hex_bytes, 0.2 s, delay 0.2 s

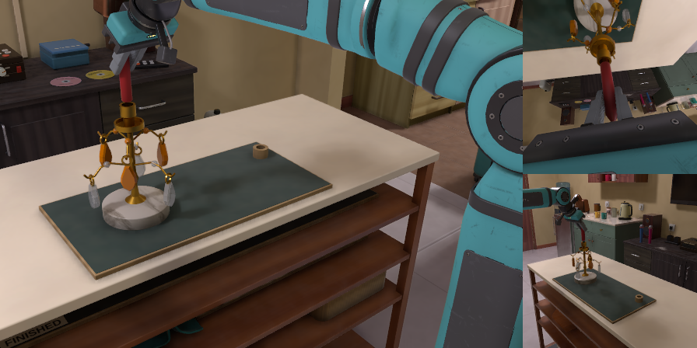R -235 297 964, -47 78 42, -67 1 -74, 19. Camera 615, 1 47 88, 100 -3 0

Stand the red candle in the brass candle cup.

80980480D800800800E70
